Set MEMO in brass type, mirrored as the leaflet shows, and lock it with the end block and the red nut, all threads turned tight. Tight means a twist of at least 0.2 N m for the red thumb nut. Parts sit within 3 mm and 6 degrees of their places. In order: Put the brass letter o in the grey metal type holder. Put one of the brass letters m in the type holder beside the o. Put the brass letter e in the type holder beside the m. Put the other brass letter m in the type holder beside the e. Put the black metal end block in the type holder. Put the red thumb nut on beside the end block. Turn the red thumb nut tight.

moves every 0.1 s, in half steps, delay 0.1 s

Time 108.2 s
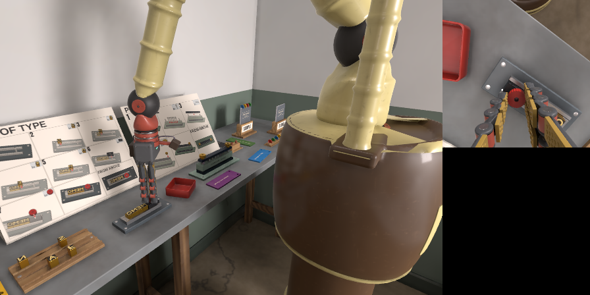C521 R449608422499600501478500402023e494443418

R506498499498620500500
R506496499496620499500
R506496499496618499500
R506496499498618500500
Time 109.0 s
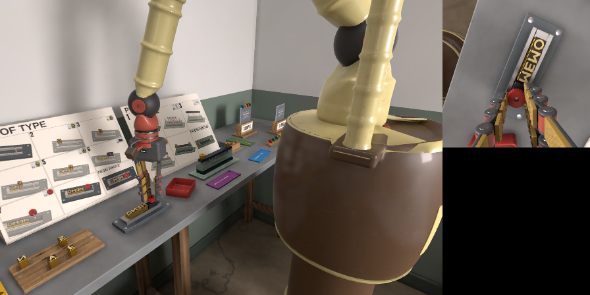C521 R450608422500600500409500542023e494443418

R504496499498620500510
R504496499498620500500
R504496499498610500500
R504496499500570500500
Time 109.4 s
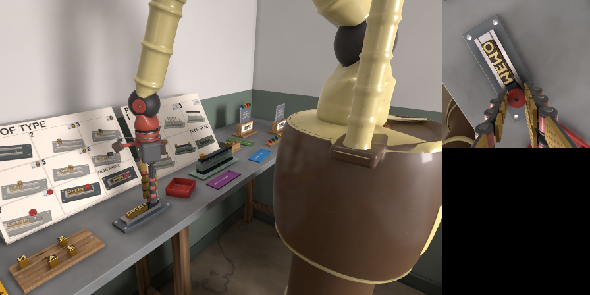C521 R450608422500600500474500596028e494443418

hold
hold
hold
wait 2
R502496500500450500500
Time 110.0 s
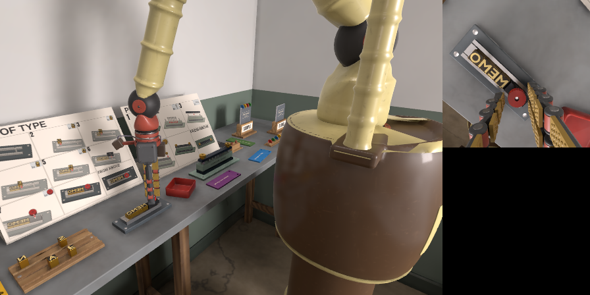C521 R450608422500600500484500599033e494443418

R502496500500402500500
R502498500500384500500
R504498501500382500500
R504496501502380500500
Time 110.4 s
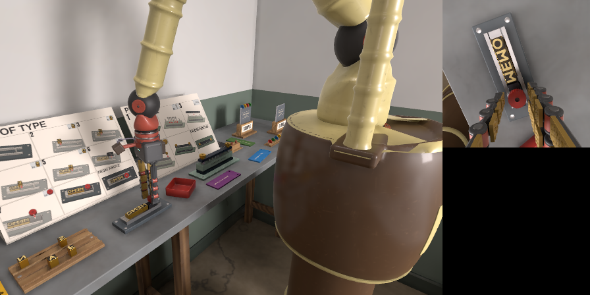C521 R450608422500600500425500566033e494443418

R502494502502380500500
R502496500500380500500
R502496500500382500500
R502496502502382500500
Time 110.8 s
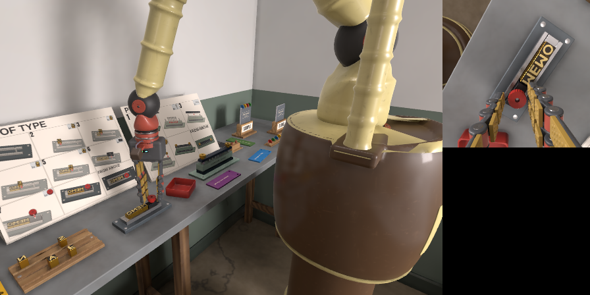C521 R450608422500600500401500483033e494443418

R502496502502386500500
R502496500500414500500
R502496500500444500500
R502496500500458500500
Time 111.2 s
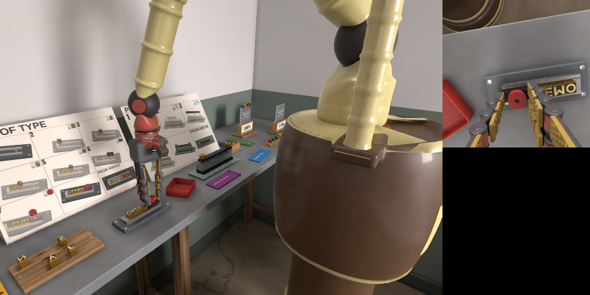C521 R450608422500600500438500422033e494443418

R502496498500460500500
R502496500500462500500
R504496501500456500500
R504498501500428500500
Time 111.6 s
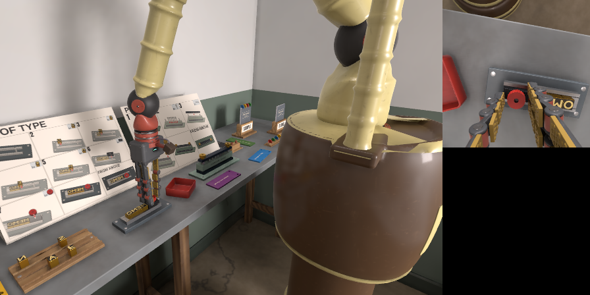C521 R449608422500600500464500407033e494443418

R502498500502398500500
R502496500502384502500
R502496498500382500500
R504496499500382500500
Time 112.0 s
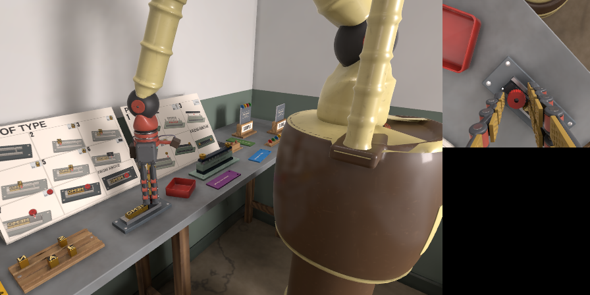C521 R449608422500600500538500407033e494443418

R502496500502382500500
R504496501502380500500
R504496499500380500500
R504496499500382500500
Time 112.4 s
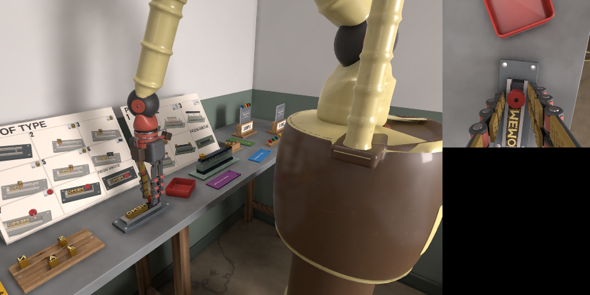C521 R450608422500600500596500472033e495443418

R502496500502382500500
R502498500502380500500
R502498500500380500479
R504496501500382500500
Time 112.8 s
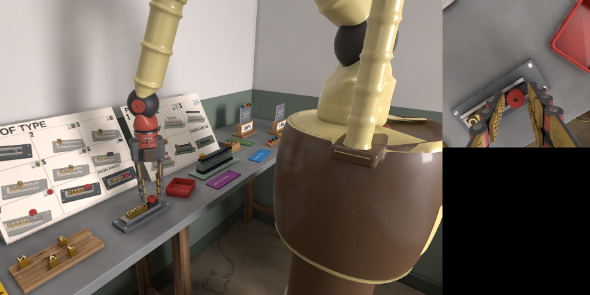C521 R450608422500600500582500557033e494444418

R504496501500390502500
R504496501500430502500
hold
hold
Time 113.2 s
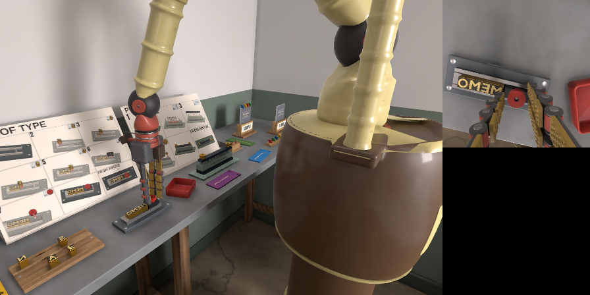C521 R450608422500600500532500595033e495443418

R502496500500508500500
R502496498500548500500
R502496498500594500500
R502496500498616500500
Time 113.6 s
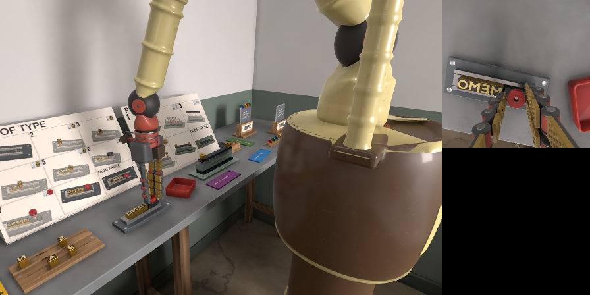C521 R450608422500600500554500584024e495443418

R504496501498618500500
R504496501500618500500
R504496501500620500500
R504496501498620500500
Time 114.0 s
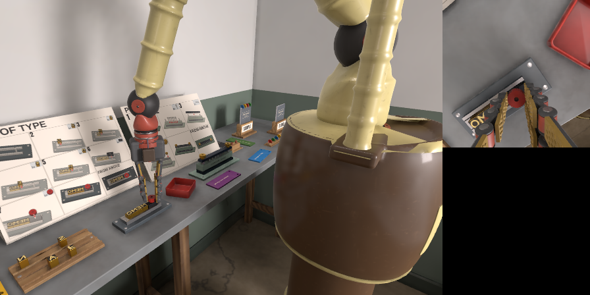C521 R449608421500600500599500511023e495444418

R504496501498618500500
R504496501498620500500
R506496501498620500500
R506496501498618500500
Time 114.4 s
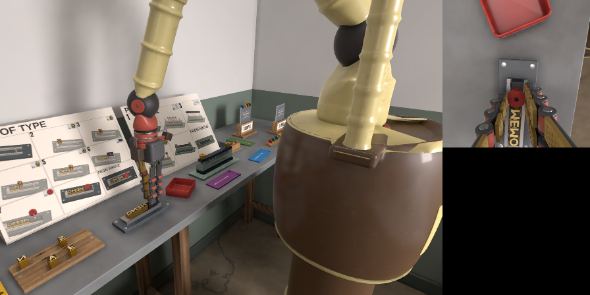C521 R449608422500600500571500429023e495444418

R506496501498618500500
R506496501498620500500
R506496501498620500500
R506496499498620500500
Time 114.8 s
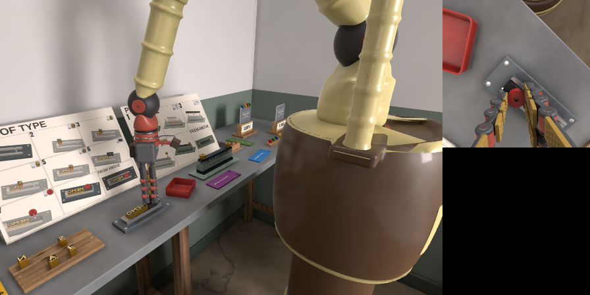C521 R449608422499600500489500401023e495444418

R506496499498618500500
R506496499496618499500
R506496499496614499500
R506496499498586500500
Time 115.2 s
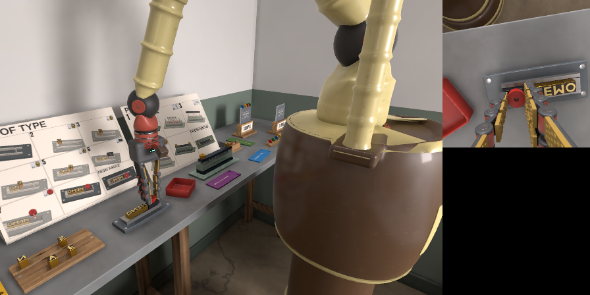C521 R449608422500600501423500437023e495444418

R506496499500556500500
R506496499500542500500
R504496499500540500500
R504496499498540500500
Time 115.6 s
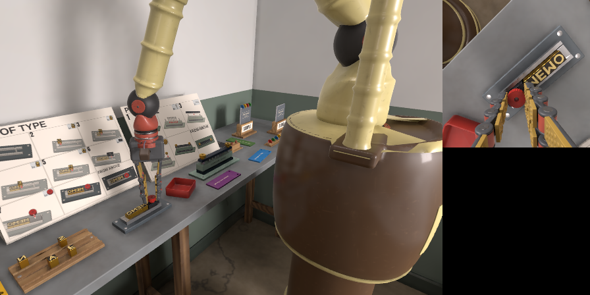C521 R449608422500600500401500486023e495444418

R504496499498544502500
R504496499500572502500
R504496499500596500500
R504496499498582500500
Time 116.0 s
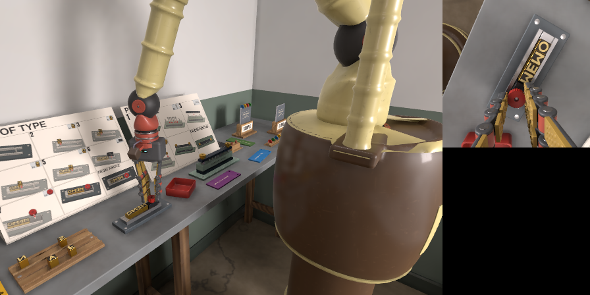C521 R450608422500600500405500531023e495444418

R504496499498556500500
R504496499500542500500
R504496499500540500500
R504496499498540500500
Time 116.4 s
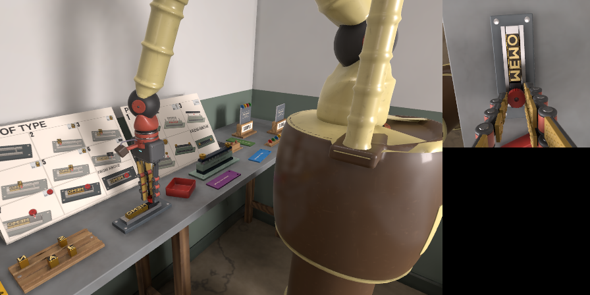C521 R450608422500600500427500568023e495444418

R504496499498544500510
R504496499498572500500
R504496499500594500500
R504496499500566500500
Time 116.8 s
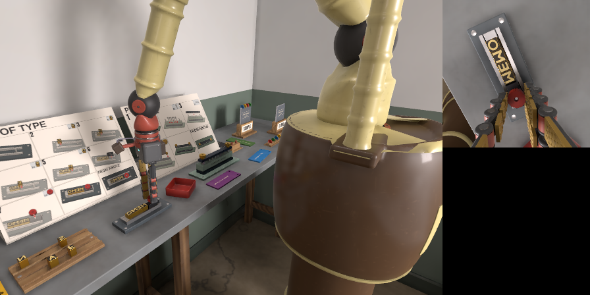C521 R450608422500600500465500594023e495444418

R504496499498524500500
hold
hold
hold
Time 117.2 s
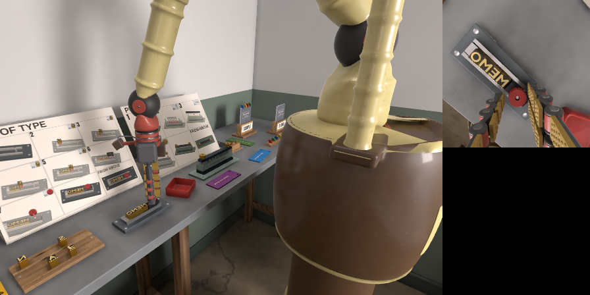C521 R450608421500600500484500599033e495444418

hold
hold
R502496500502454500500
R502496500502406500500
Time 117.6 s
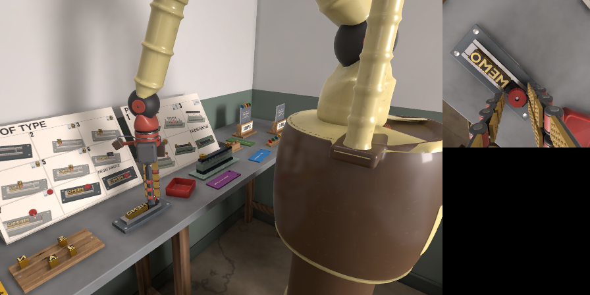C521 R450608422500600500471500596033e495444418

R502496500500386500500
R504496501500384500500
R504496503500386500500
R504496501500386500500
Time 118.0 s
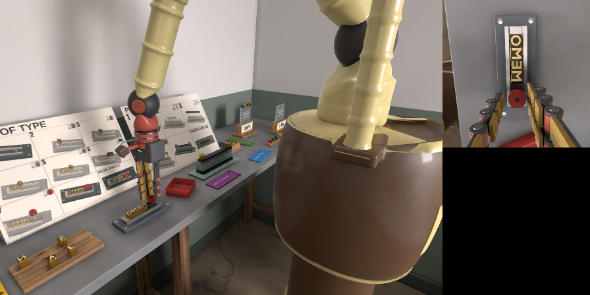C521 R450608422500600500409500541033e495444418

R502496500500386500500
R502498500502386500500
R502498500502386500500
R504496501500384500500
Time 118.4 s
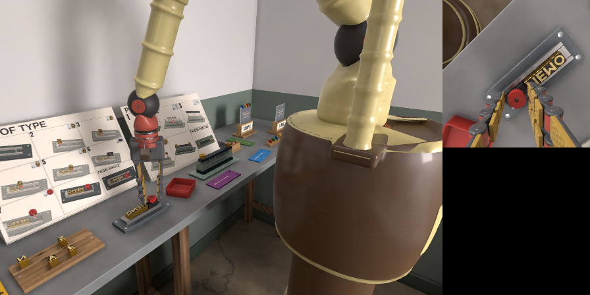C521 R450608422500600500409500458033e495444418

R502496500500384500500
R502496500500386500500
R502496500500386500500
R502496500502386500500
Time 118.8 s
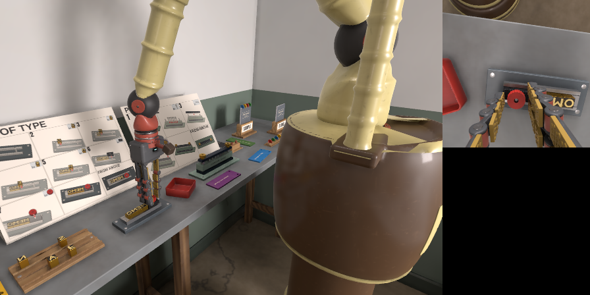C521 R450608422500600500474500404033e496444418

R502496500502386500500
R502496500500386500500
R502496500500386500500
R504496501500386500479
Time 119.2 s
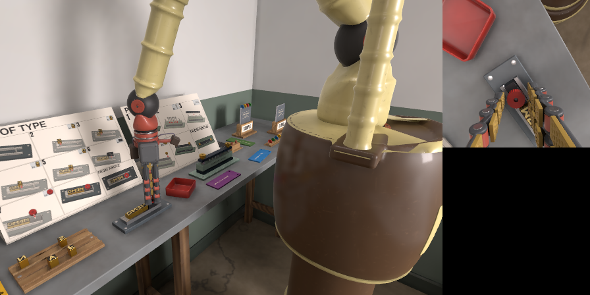C521 R449608422500600500556500417033e496444418

R504496499502384502500
R502496498502392502500
R502496500500434500500
R502496500500476500500
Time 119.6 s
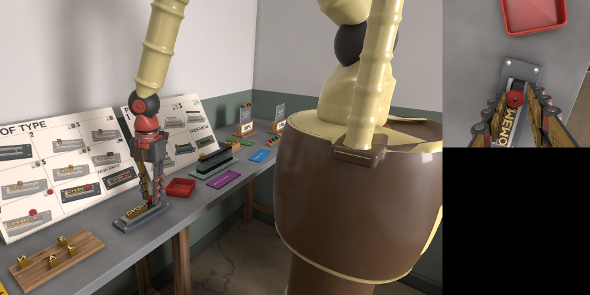C521 R449608422500600500597500474025e496444418

hold
hold
R504498501500550500500
R504498501498598500500
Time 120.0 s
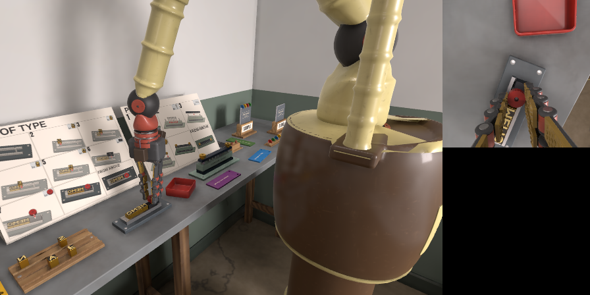C521 R449608422500600500593500462023e496444418

R504498501498614500500
R506498501498614500500
R506498501498616500500
R506498501498616500500
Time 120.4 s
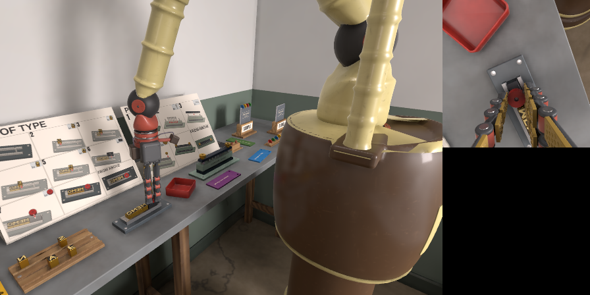C521 R449608422499600500532500405023e496444418

R506498501498616500500
R506498501498616500500
R506498499498614500500
R506498499498614500500
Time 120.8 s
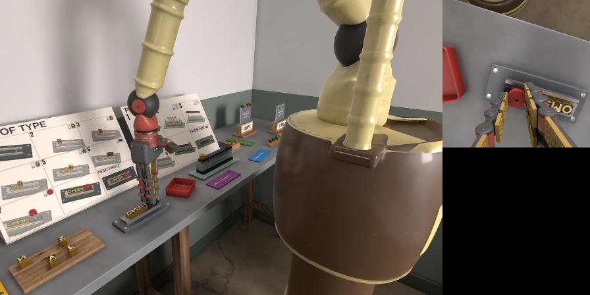C521 R449608422500600501449501414023e496444418

R506498499496616499500
R506498499498616502500
R506498499498616502500
R506498499498616500500
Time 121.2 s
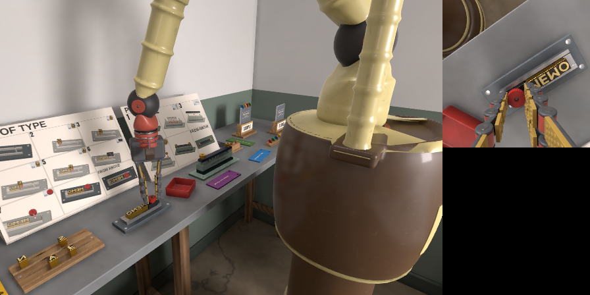C521 R450608422500600500401500484023e496444418

R504498499498616500500
R504498499498616500500
R504498499498616500500
R504498499500610500510
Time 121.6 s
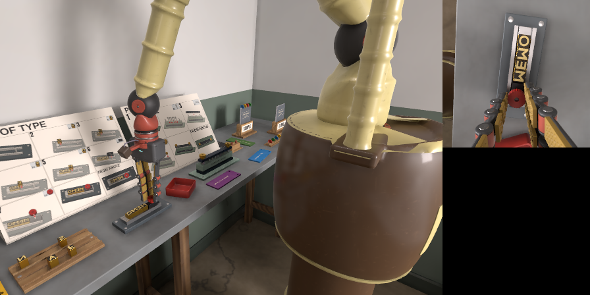C521 R450608422500600500423500564024e496444418

R506498499500584500500
R506496499500556502500
R504496501500484500500
hold
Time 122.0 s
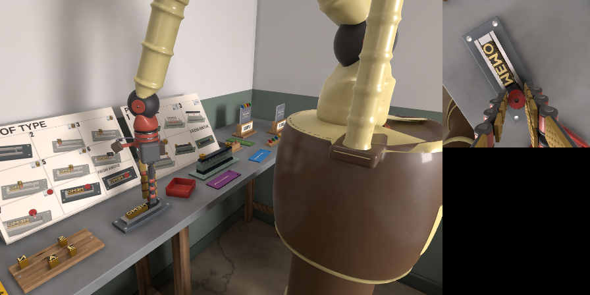C521 R450608421500600500448500585029e496444418

R502496502500486500500
hold
hold
hold
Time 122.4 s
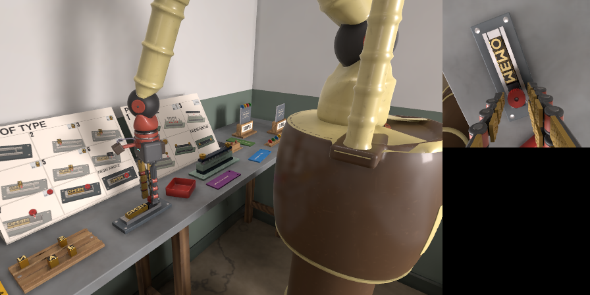C521 R450608422500600500443500582033e496444418

hold
R502496498500494500500
R502496498500490500479
R502496500500492500500
hold
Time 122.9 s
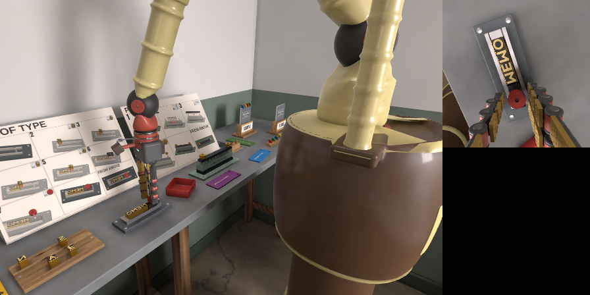C521 R449608421500600500439500579033e496444418

hold
hold
hold
hold
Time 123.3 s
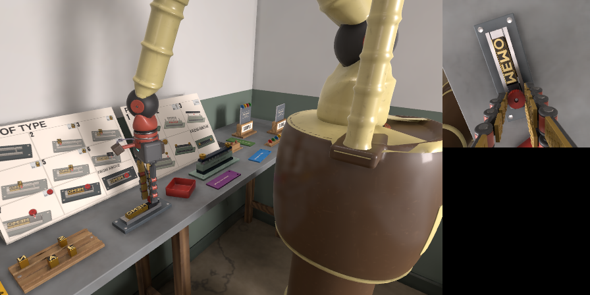C521 R449608422500600500439500579024e496444418

hold
R504496499500502502500
R504496499500514502500
R504496499500528500500
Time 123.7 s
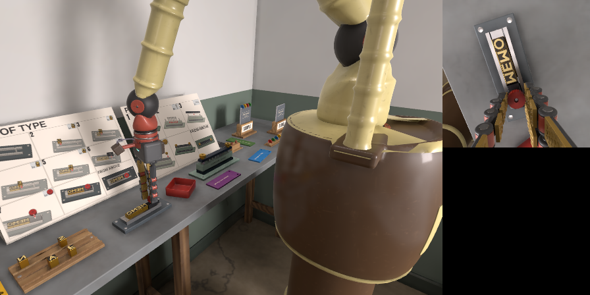C521 R449608422500600500440500580023e496444418

R504496499500534500500
R504496499500536500500
R504496499500536500500
R504496499500536500500
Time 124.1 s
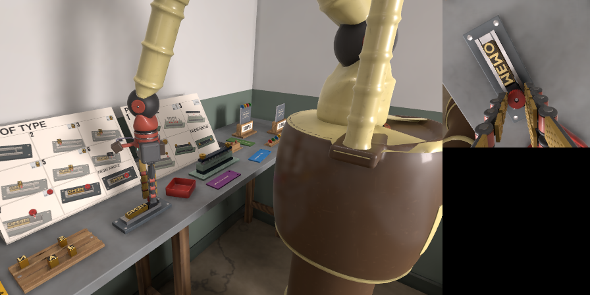C521 R449608421500600500460500592024e496444417

R504496499500534500500
R504496499498532500500
R502496498498522500500
hold
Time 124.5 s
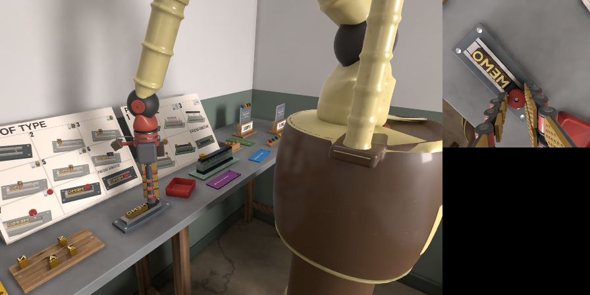C521 R449608422500600500482500598023e496444418

hold
R502496500500500500500
hold
hold
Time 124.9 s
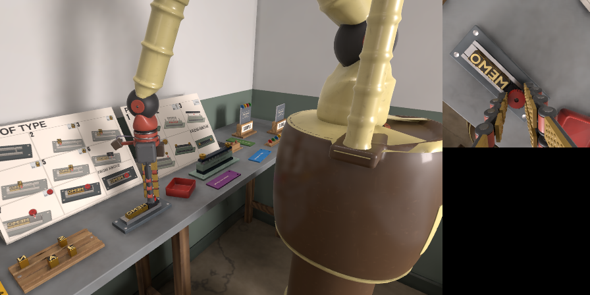C521 R449608422500600500483500599023e496444418

hold
R502496500500500500516
R504496499
hold
R504496499500502500500
hold
